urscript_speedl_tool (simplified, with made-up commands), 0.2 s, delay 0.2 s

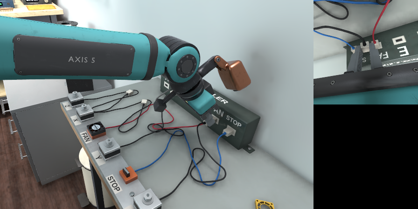R 155 358 490, 50 84 24, -44 1 90, 17. Camera 439, 3 55 84, 100 -5 0

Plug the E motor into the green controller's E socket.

speedl(in_tool([-0.012, 0.108, 0.063, -0.09, 0.03, -0.11]), a=5)
rq_move(255)
